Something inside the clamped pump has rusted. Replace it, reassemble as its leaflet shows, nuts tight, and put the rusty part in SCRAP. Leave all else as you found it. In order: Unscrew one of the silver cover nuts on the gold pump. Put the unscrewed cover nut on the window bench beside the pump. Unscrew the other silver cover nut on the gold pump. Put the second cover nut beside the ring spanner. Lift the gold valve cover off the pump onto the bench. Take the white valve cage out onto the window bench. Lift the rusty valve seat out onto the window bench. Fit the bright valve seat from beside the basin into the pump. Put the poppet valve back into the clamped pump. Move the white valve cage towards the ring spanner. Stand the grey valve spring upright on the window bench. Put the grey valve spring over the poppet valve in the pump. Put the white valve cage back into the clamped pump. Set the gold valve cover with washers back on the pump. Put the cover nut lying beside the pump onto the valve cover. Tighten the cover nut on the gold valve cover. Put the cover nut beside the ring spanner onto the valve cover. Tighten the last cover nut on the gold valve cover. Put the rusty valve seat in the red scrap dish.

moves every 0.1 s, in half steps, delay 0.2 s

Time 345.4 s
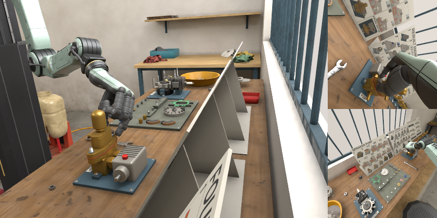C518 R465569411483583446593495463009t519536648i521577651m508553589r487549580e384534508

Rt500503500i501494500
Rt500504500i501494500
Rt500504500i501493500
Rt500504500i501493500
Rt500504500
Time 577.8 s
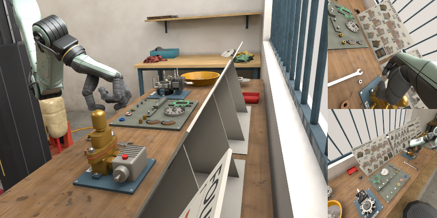C518 R462566423505596473599498513010t522536629i524577631m508552589r486548579e389554491

R500576500
R498552501
R497524499
hold
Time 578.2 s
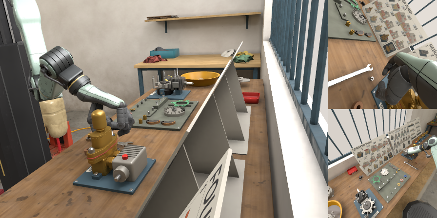C518 R462583423505596474599498513010t522536629i524577631m508552589r486548579e385557497

R500500500
hold
hold
R503506503500506500500
R505512507500514500500
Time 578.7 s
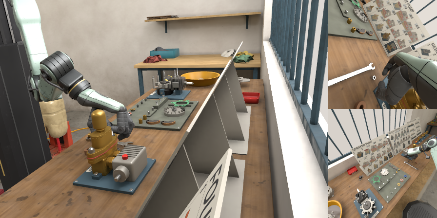C518 R462584423506596474599498513010t522536629i524577631m508552589r486548579e385557497

R508518508499522498500
R510522509497524499500
R506524508498518501500
R503522503500510500500
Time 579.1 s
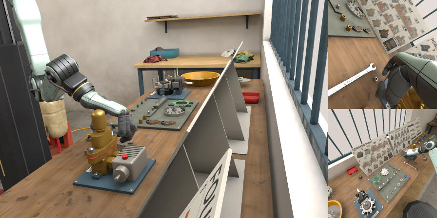C518 R463588425502596473600497498010t522536629i524577631m508552589r486548579e383558502

R501522502
R501520502
R500510500
hold
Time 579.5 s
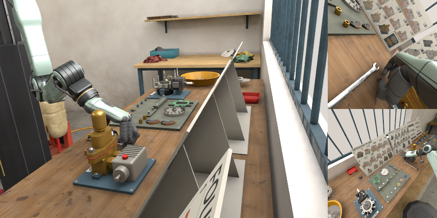C518 R464593425501596473600498494010t522536629i524577631m508552589r486548579e382559504

hold
R500500500
Rt500501500i500498500
Rt500504500i500495500
hold
Rt500503500i500495500
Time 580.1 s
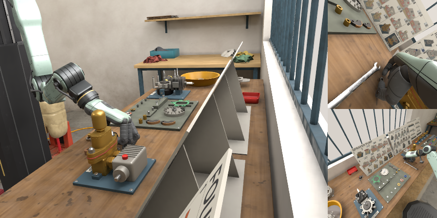C518 R464593425501596473600497494008t522537629i524575631m508552589r486548579e382559504

Rt500502500i501495500
Ri501495500
Rt500502500i501495500
Rt500504500i500495500
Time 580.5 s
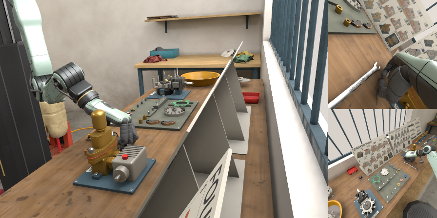C518 R464593425501596473600497494001t522540629i525569631m508552589r486548579e382559504

R500502500t500501499i500499499
Rt500503498i500498498m500500497r500501498
Rm500500496r500500496
Rt501504498i501496498
